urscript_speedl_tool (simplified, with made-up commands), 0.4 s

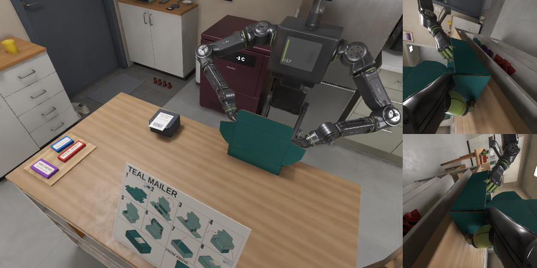R 183 828 771, -28 77 -57, 86 -6 -50, 5, tips 15 42 124, 20 62 125, 4 63 123, -12 64 120, -27 76 109. L 400 830 649, -34 79 -52, 87 5 -49, 5, tips 15 -41 123, 21 -61 124, 4 -62 125, -13 -63 121, -27 -66 109. Base. Camera 1702, 2 71 70, 100 -3 0

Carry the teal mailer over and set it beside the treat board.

right: speedl(in_tool([-0.069, 0.073, -0.096, 0.01, 0.01, 0.00]), a=5)
right: rq_move(255)
right: set_thumb([0.000, 0.000, 0.000])
right: set_index([0.000, 0.000, 0.000])
right: set_middle([0.000, 0.000, 0.000])
right: set_ring([0.000, 0.000, 0.000])
right: set_little([0.000, 0.000, 0.000])
left: speedl(in_tool([-0.083, 0.057, -0.111, 0.00, 0.00, 0.00]), a=5)
left: rq_move(254)
left: set_thumb([0.001, -0.006, -0.003])
left: set_index([0.000, 0.007, -0.003])
left: set_middle([0.000, 0.007, -0.004])
left: set_ring([0.000, 0.000, 0.000])
left: set_little([0.000, 0.000, 0.000])
set_base([0.000, 0.000, 0.000])
